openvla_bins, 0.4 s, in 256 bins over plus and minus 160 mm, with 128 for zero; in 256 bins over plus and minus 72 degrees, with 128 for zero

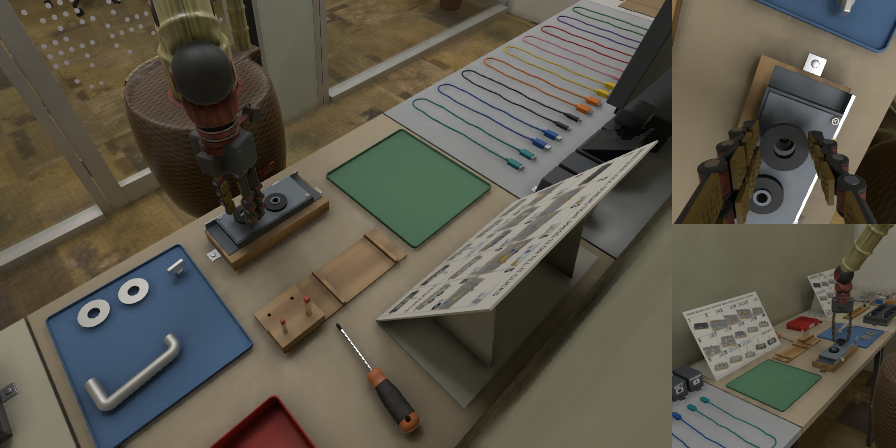R -178 -28 761, 1 64 77, -90 -33 28, 44. Base. Camera 1479, -1 -63 -77

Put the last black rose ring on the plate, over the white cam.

128 129 129 128 128 128 68 128 128 128
